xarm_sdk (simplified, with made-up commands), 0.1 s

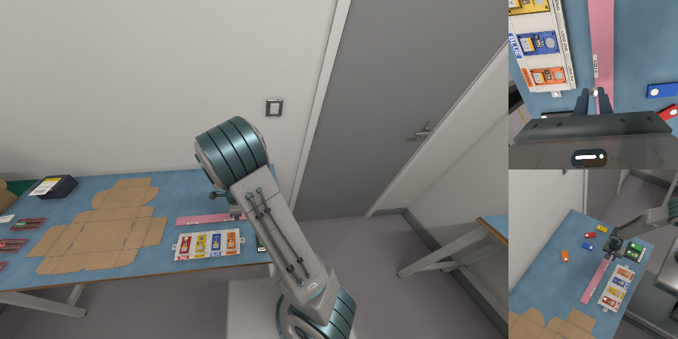R 434 202 58, 0 0 -100, 100 5 0, 17. Base. Camera 6 146 734, 73 -4 -68, -5 -100 0
arm.set_servo_cartesian([433.6, 202.1, 57.6, 179.7, -0.3, 92.8])
arm.set_gripper_position(132)
base.move(0.0, 0.0, 0.0)

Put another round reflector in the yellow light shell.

arm.set_servo_cartesian([403.0, 260.4, 60.9, 179.8, -0.3, 92.7])
arm.set_gripper_position(117)
